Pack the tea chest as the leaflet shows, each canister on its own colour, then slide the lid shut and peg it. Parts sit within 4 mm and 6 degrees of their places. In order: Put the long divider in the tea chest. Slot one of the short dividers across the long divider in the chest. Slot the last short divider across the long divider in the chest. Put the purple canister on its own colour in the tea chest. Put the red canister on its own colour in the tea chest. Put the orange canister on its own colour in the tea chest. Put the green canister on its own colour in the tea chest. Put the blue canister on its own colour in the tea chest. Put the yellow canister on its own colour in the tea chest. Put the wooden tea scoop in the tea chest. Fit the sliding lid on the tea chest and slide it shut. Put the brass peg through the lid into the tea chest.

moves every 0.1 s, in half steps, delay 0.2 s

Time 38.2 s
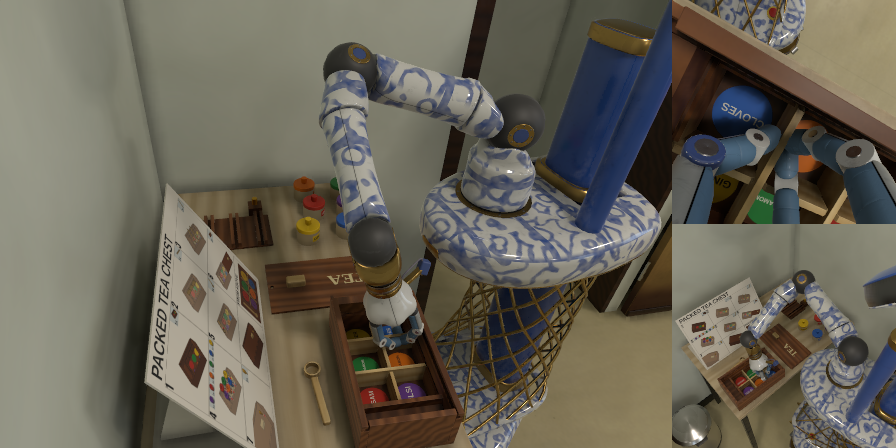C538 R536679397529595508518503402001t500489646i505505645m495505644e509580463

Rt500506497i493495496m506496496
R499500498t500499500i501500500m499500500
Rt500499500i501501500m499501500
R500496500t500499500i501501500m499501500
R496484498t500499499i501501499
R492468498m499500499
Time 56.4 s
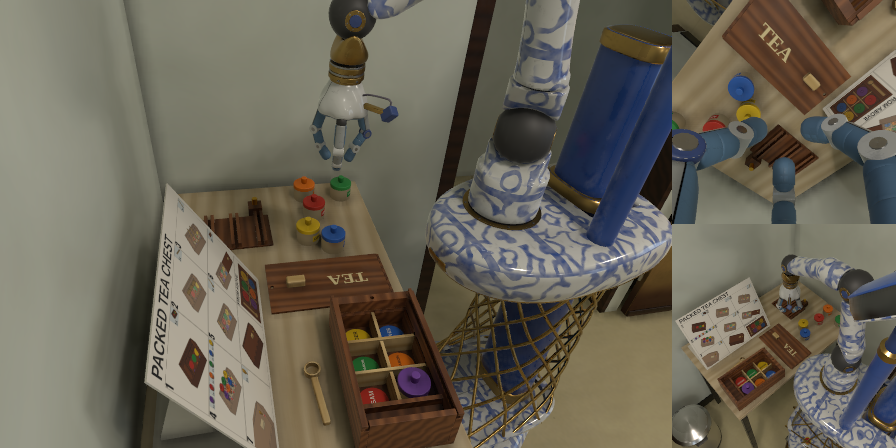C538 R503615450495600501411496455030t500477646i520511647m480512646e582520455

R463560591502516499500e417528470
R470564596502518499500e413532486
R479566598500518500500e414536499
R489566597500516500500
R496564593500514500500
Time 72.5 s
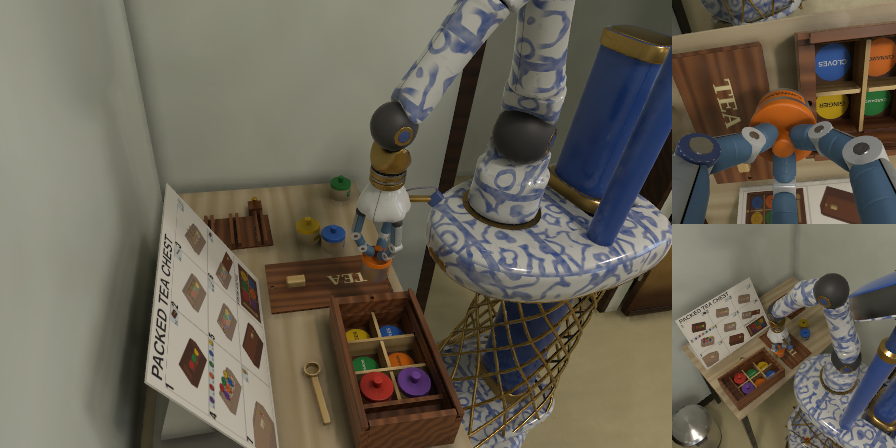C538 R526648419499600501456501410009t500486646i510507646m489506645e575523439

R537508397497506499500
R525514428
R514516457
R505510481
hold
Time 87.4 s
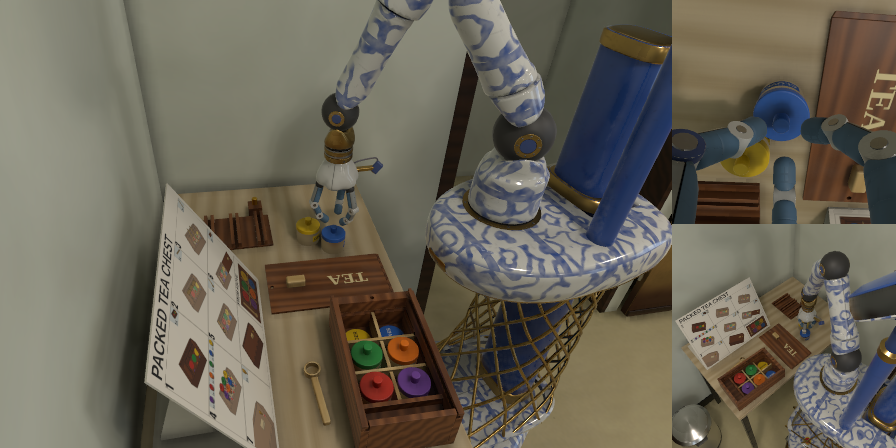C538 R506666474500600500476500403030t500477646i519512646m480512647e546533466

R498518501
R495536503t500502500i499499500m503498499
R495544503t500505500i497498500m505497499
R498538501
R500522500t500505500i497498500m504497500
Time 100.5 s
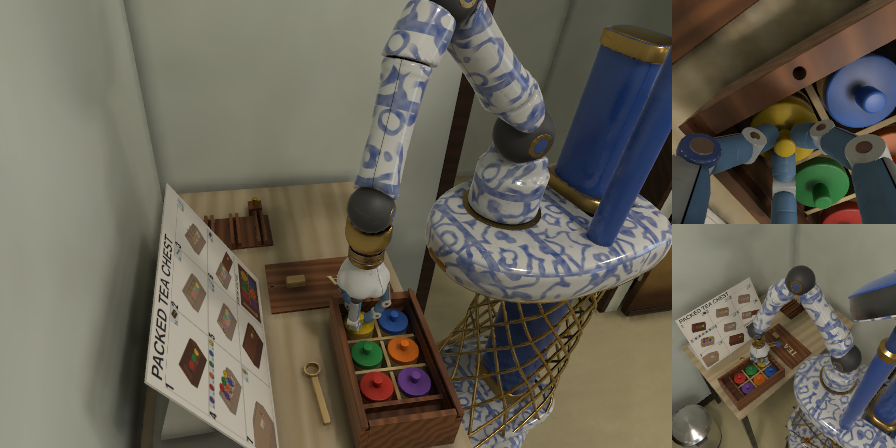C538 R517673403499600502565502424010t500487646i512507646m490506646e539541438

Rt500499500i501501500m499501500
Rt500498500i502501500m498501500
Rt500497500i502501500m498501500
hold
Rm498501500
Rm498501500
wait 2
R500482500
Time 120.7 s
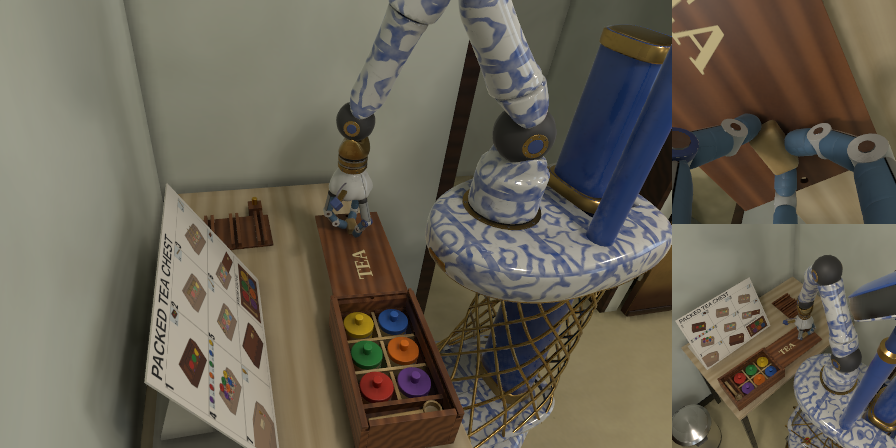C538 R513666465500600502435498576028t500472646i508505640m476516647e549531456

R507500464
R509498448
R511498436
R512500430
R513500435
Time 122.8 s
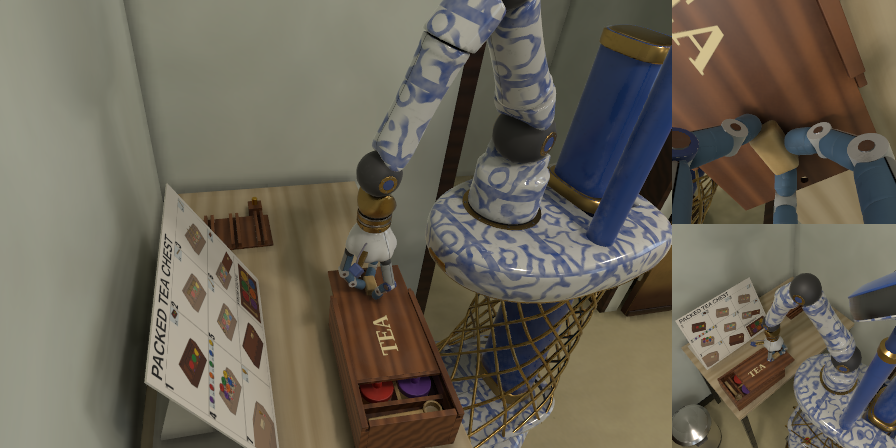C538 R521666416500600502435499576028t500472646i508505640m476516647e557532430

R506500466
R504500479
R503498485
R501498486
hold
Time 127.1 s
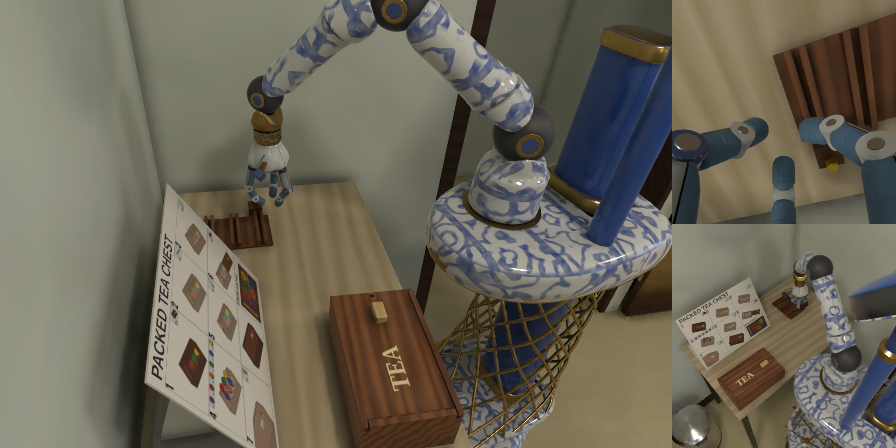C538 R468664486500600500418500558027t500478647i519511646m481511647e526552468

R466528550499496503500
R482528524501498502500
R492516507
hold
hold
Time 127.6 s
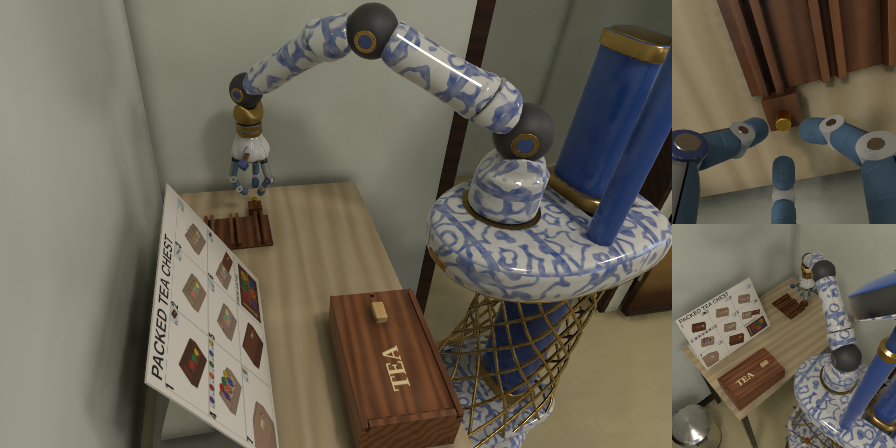C538 R455671507500600500415501553027t500478647i519511646m481511647e518567479

R499500498
R499502498
R503512498
R507524496t500503500i498499500m503499500
R505530497t500505500i496498500m504498500
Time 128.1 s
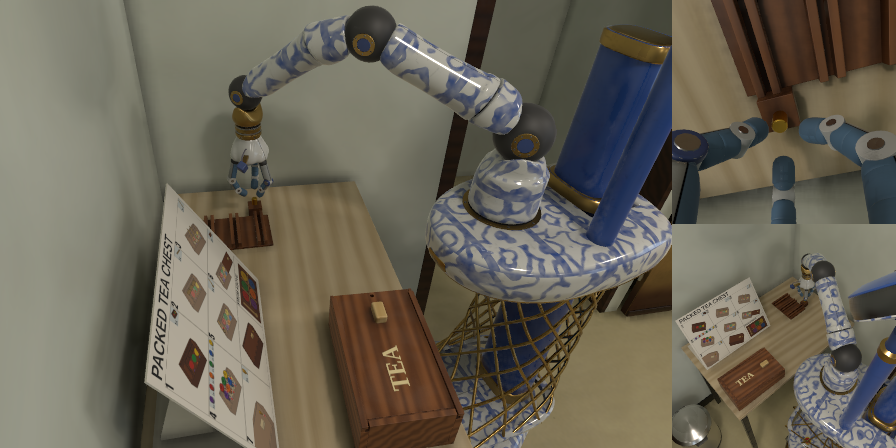C538 R454672507500600500415500553027t500478647i519511646m481511647e518568479

R502530499t500505500m505498500
R500518500t500505500i496497500m504497500
R500506500t500505500i496497500m504497500
Rt500505500i496497500m505497500
Rt500505500i495498500m505498500
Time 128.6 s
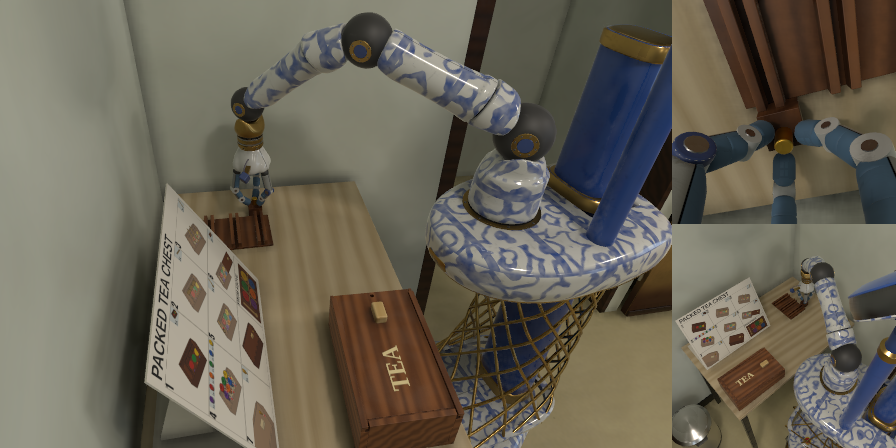C538 R455678506500600500415500553018t500484647i515509647m485509647e517571479

Rt500501500i499500500m503499500
Rt500506497i493496496m507496496
Rt500511494i486492491m514492491
Rt500515491i481489487m519489486
R500496500
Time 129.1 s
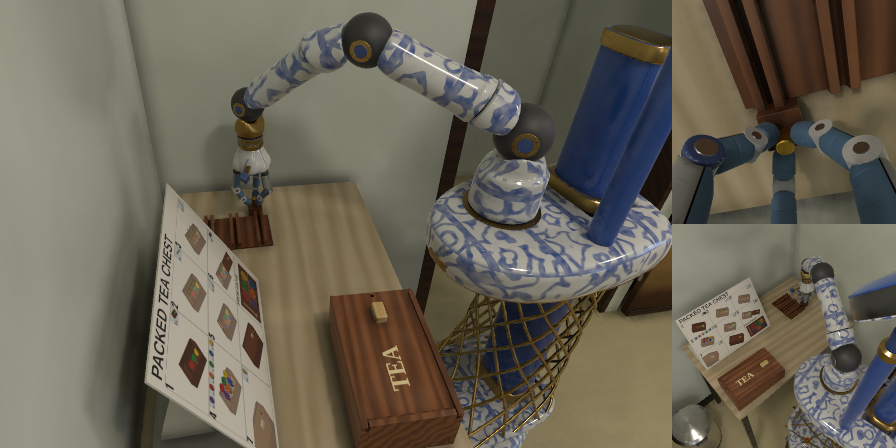C538 R455678506500600500415500553010t500488647i512507647m488507647e517571479

R500484500m518490488
R500468500
R502450499
R502436496
R508424486
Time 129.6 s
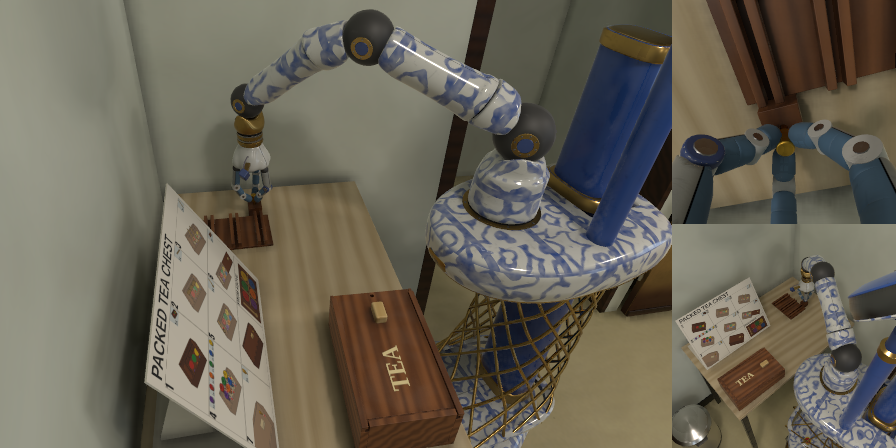C538 R455675506500600500415500553008t500489646i511506646m490506646e518569479

R521420472500498500500
R539434447500496500500
R556458426500494500500
R569480409499494498500
R577492397499494498500
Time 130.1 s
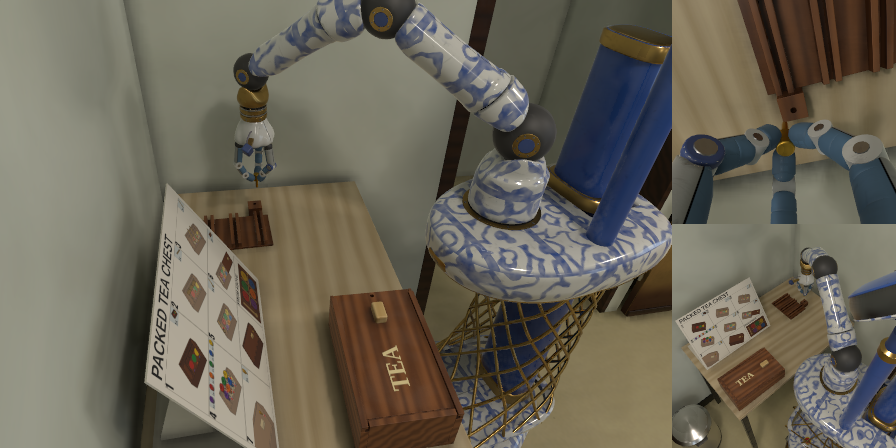C538 R460657500499600500415499552008t500489646i511506646m490506646e525554473

R581498393499492498500
R581500393499492498500
R582500394501494497500
R581500393501494497500
R579500394499492498500
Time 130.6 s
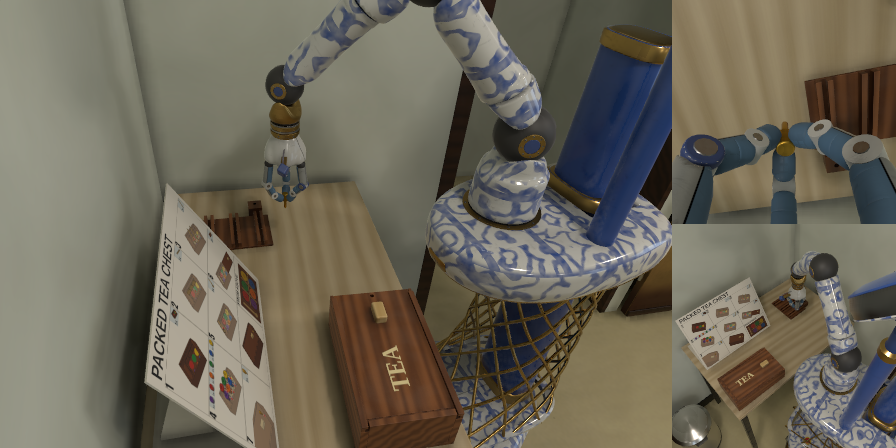C538 R478654476499600500412499547008t500489646i511506646m490506646e539538460

R579500394499492498500
R578498396499492498500
R580498395499492498500
R580500395499494498500
R577500397499494498500
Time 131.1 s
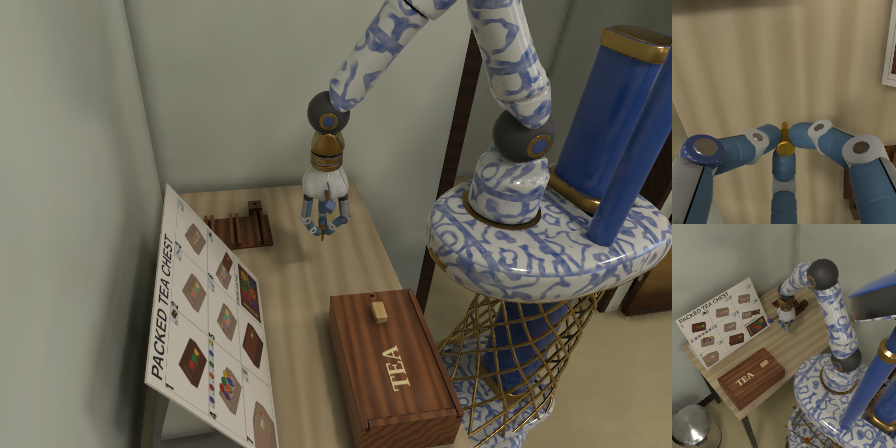C538 R501655445499600501408499540008t500489646i511506646m490506646e553529448

R571502403499494498500
R561508418499494498500
R543514443499496498500
R525516467
R510510485
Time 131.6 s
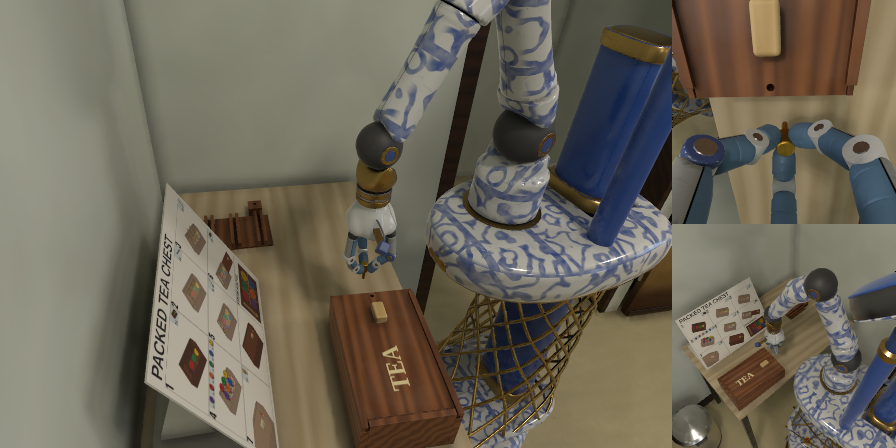C538 R520655421499600501406499535008t500489646i511506646m490506646e563527439

hold
hold
hold
R500500500
hold
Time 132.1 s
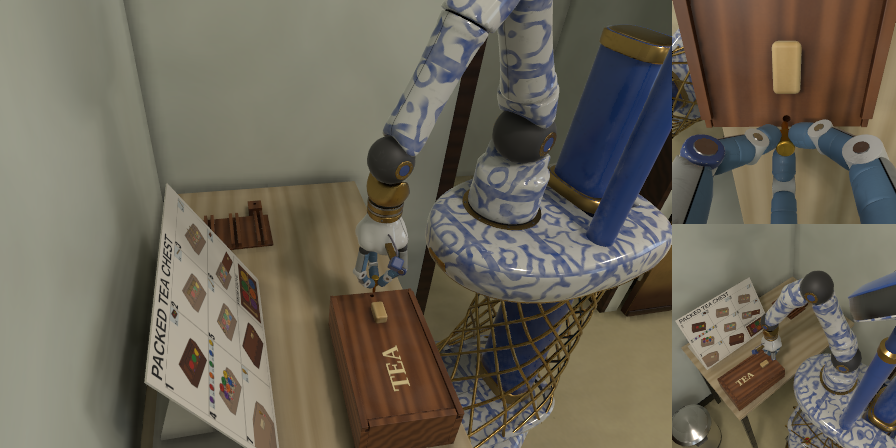C538 R524658414500600500406500534008t500489646i511506646m490506646e563527436

R500504500
R498506501499498503500
R497508502
R499510503
R501510502
R500510500
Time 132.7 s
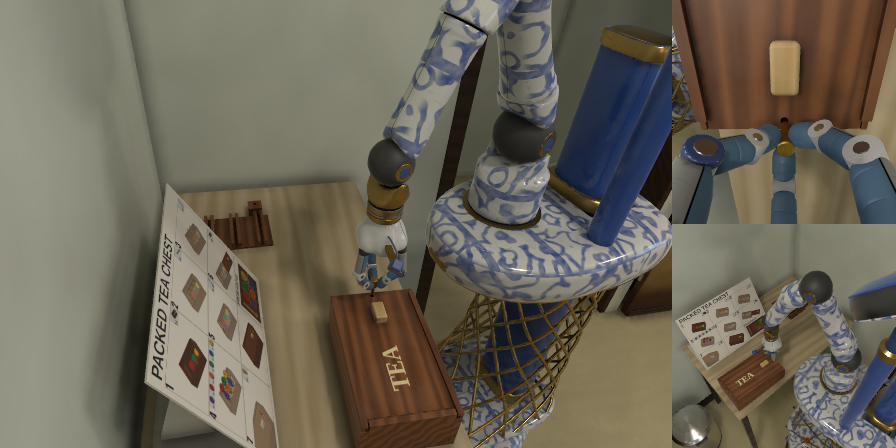C538 R524659414499600500406499533008t500489646i511506646m490506646e562528436

R500510500
R500510500
R501510502
R501510502
R500510500
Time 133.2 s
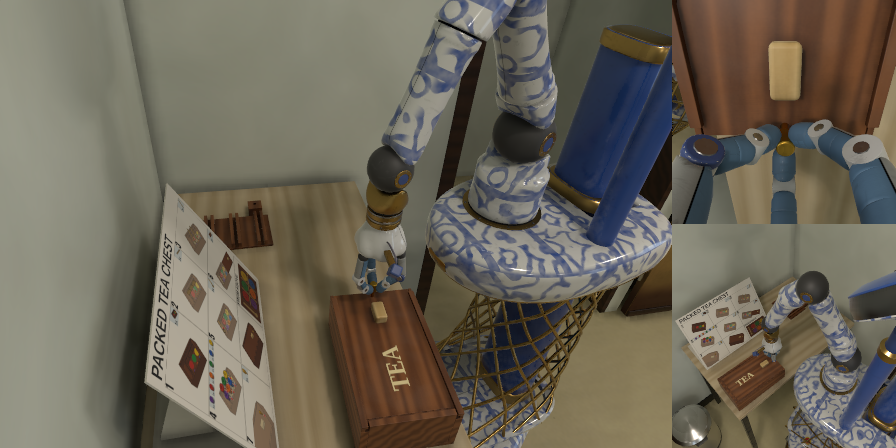C538 R524662414499600500406499533008t500489646i511506646m490506646e560529435

R500510500
R500510500
R500508500
R500504500
R500502500
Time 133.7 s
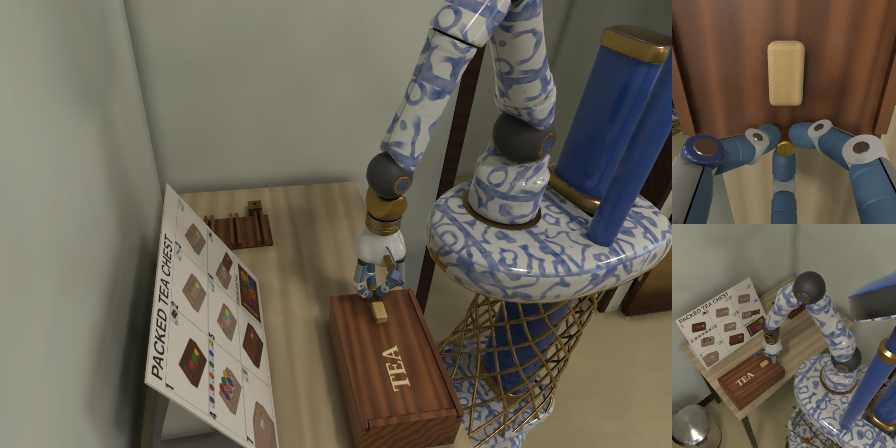C538 R524665414499600500406499533008t500489646i511506646m490506646e558531433

hold
hold
Rt500510495i485492491m513492492
Rt500503499i495497498m505497498
R500498500t500499500i501500500m499500500
Rt500499500i501501500m499501500
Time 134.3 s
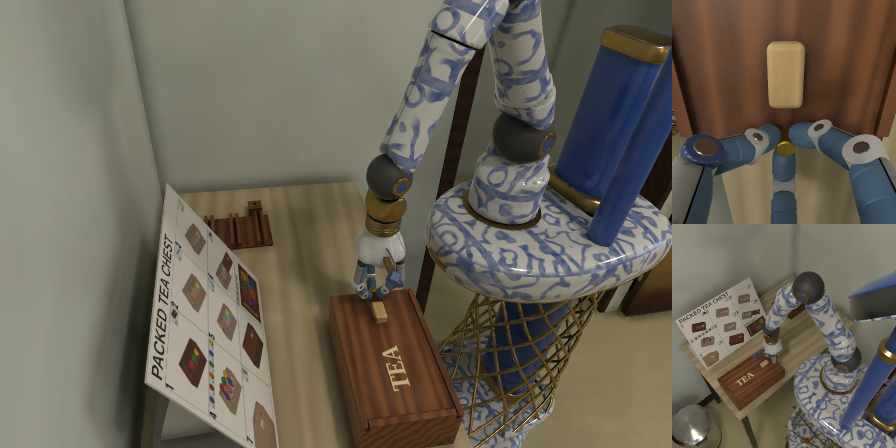C538 R524666414499600500406499533008t500489646i511506646m490506646e557531433

Rt500499499i501501499m499501499
Rt500498499i502501499m499501499
Rt500496500i503502500m497502500
Rt500497500m497502500
Rt500497500
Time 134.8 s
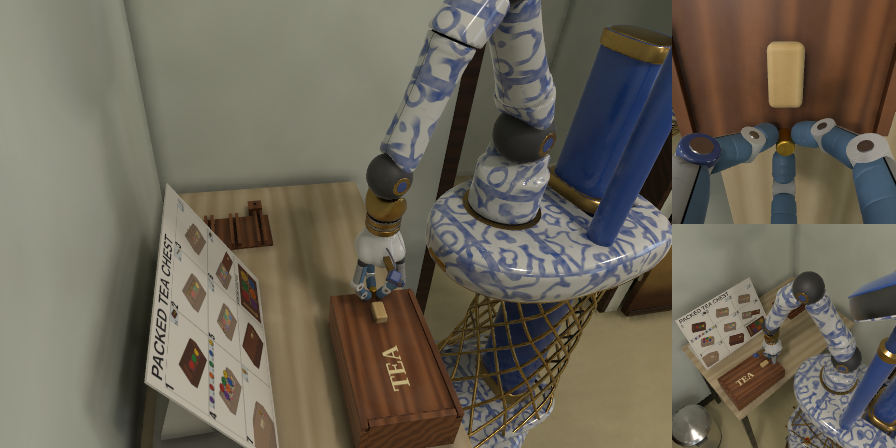C538 R524666414499600500406499533013t500486646i514508646m487507646e557531433

Rt500498500
Rm499501500
hold
R500496500t500496500i503502500m497502500
R500482500t500491500i508505500m492504500
R499464498t500489500i510506500m490506500
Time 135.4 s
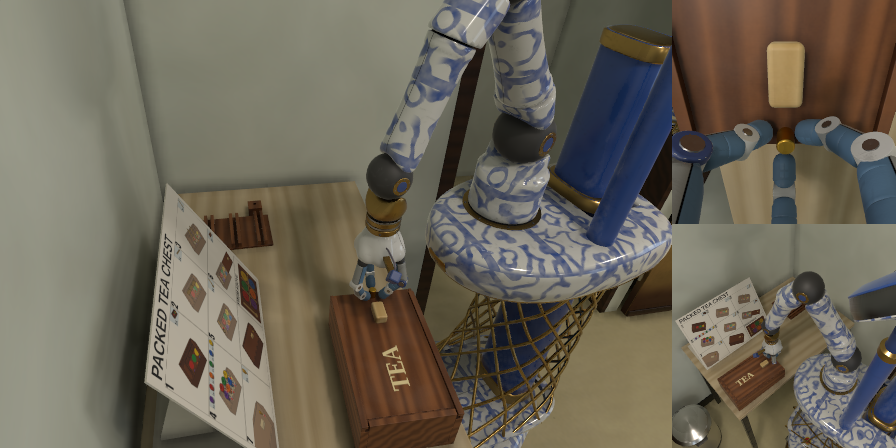C538 R524665414499600500406499533021t500482646i516509646m484509646e557531433

R492438493
R481416488
R465410476
R454416469
R456436472
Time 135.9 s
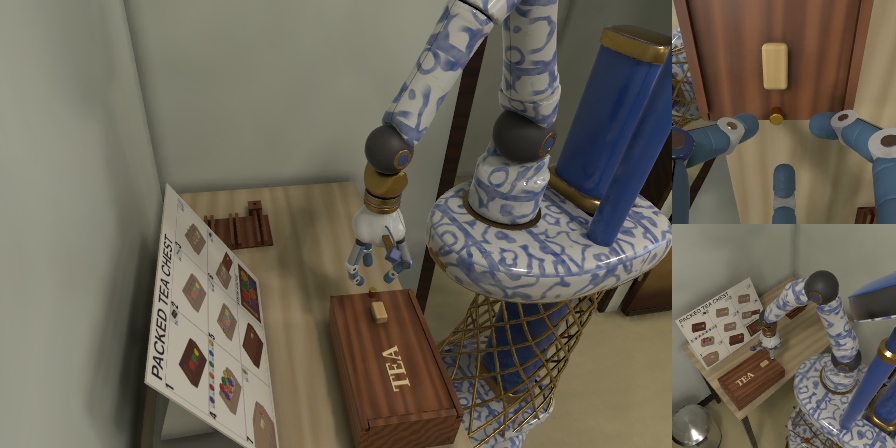C538 R522650413498600500406499533044t500470646i526515646m474515646e566526438

R471458482
R485480490
hold
hold
hold
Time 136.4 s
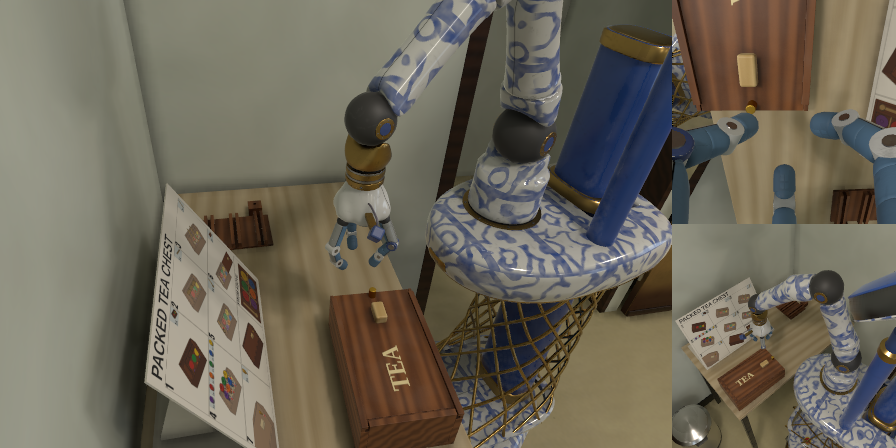C538 R514638408499600500406499533044t500470646i526515646m474516646e568524440

hold
hold
hold
hold
R500498500
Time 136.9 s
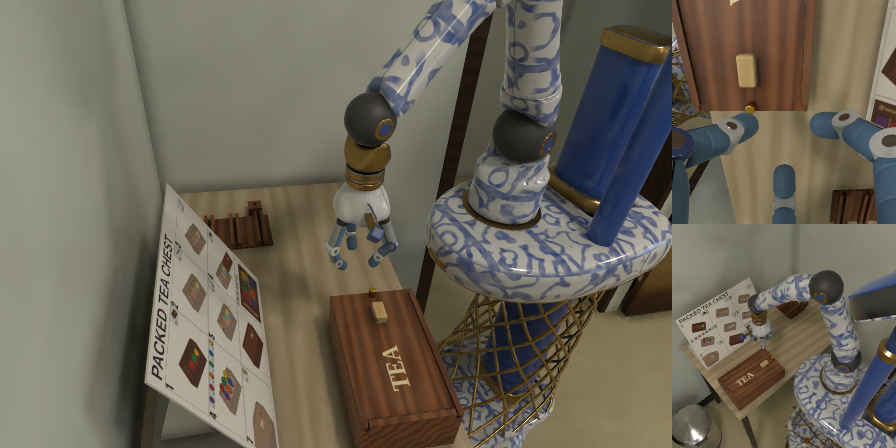C538 R514638408498600500406499533044t500470646i526515646m474516646e568524440

hold
hold
hold
hold
hold
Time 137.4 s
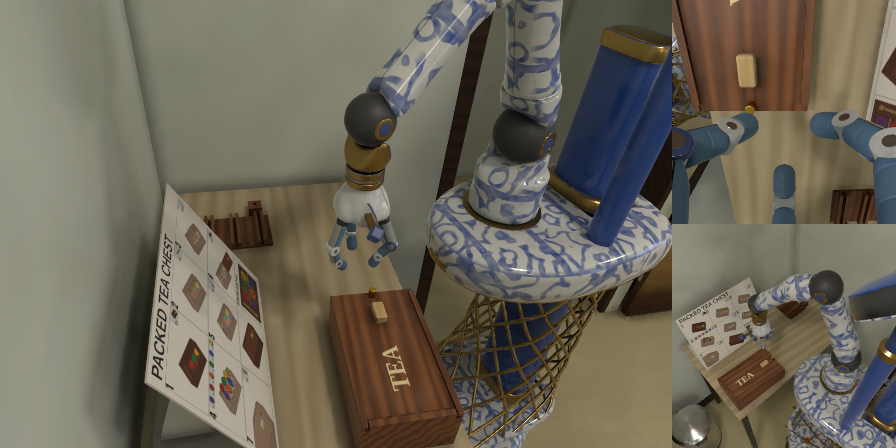C538 R514638408498600500406499533044t500470646i526515646m474516646e568524440

done
